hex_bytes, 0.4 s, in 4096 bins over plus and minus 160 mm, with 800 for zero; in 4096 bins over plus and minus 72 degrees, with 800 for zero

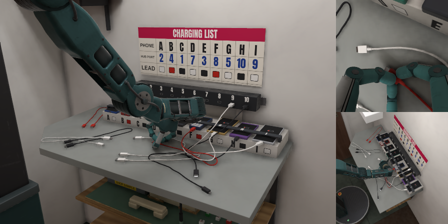R -64 485 1060, -41 87 29, 71 50 -50, 8, tips 0 -2 131, 15 8 136, -16 9 136. Base. Camera 491, -1 33 95, 100 3 0

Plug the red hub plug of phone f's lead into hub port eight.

8017CB78B80680B80AFFF8008347DA7C47DE7B883C7D87C3800800800
